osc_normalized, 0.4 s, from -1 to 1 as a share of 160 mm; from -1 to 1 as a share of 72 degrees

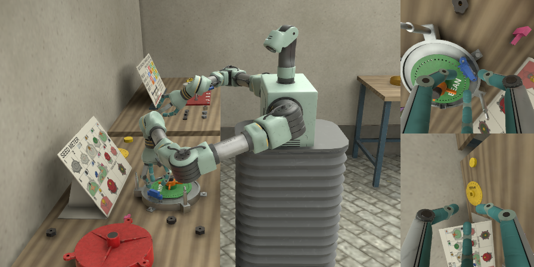R 557 -355 235, 79 -21 -58, -35 61 -71, 38, tips 0 -27 147, 23 14 146, -23 13 146. L 523 109 101, 2 3 -100, 57 82 3, 46, tips 0 32 146, 27 -15 146, -27 -15 146. Base. Camera 255 1487 844, 6 -93 -37, -100 -5 -3

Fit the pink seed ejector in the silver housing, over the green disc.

[0.000, 0.000, 0.000, 0.000, 0.000, 0.000, 0.47, 0.000, 0.000, 0.000, 0.000, 0.000, 0.000, 0.000, 0.000, 0.000, -0.001, -0.004, 0.013, -0.001, 0.004, 0.000, 0.35, 0.000, 0.000, 0.000, 0.000, 0.000, 0.000, 0.000, 0.000, 0.000, 0.000, 0.000, 0.000]
